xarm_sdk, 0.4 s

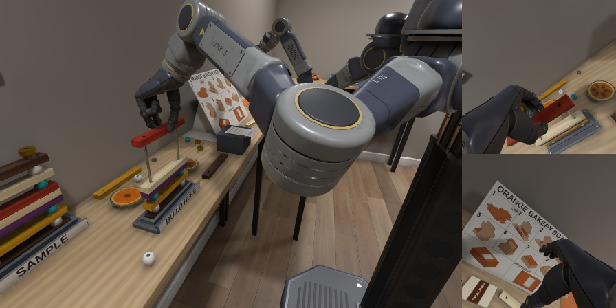R 569 -386 254, 9 -4 -99, 99 -7 10, 96, tips 15 -12 123, 21 106 124, 4 106 125, -13 107 122, -28 104 102. L 582 254 221, 0 0 -100, -100 1 0, 18, tips 15 -32 124, 23 -64 125, 7 -64 125, -10 -43 56, -21 -38 54. Base. Camera 258 695 412, 30 -84 -44, -94 -34 2
right.set_servo_cartesian([568.9, -386.2, 254.3, 174.4, 1.8, 85.7])
right.set_gripper_position(850)
right.move_thumb(15.0, -12.1, 123.1)
right.move_index(21.1, 105.7, 124.2)
right.move_middle(4.0, 106.4, 125.3)
right.move_ring(-12.5, 106.7, 121.6)
right.move_little(-28.1, 104.4, 102.2)
left.set_servo_cartesian([581.6, 254.3, 220.7, 179.9, -0.2, -90.5])
left.set_gripper_position(157)
left.move_thumb(15.0, -31.6, 124.1)
left.move_index(23.4, -64.3, 125.3)
left.move_middle(6.7, -64.4, 124.9)
left.move_ring(-10.3, -43.2, 56.3)
left.move_little(-20.7, -38.1, 54.2)
base.move(0.0, 0.0, 0.0)

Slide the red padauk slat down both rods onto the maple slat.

right.set_servo_cartesian([568.7, -386.2, 253.7, 174.5, 1.8, 85.7])
right.move_thumb(14.9, -12.0, 123.1)
right.move_index(21.1, 105.6, 124.3)
right.move_middle(3.9, 106.3, 125.3)
right.move_ring(-12.6, 106.7, 121.6)
left.set_servo_cartesian([581.5, 253.7, 212.2, 179.8, -0.2, -90.5])
left.set_gripper_position(26)
left.move_thumb(19.1, -63.7, 109.0)
left.move_index(21.2, -46.7, 118.6)
left.move_middle(5.3, -47.6, 117.1)
left.move_ring(-10.7, -42.7, 55.5)
left.move_little(-20.0, -38.1, 54.5)
base.move(-0.1, 0.0, 0.0)
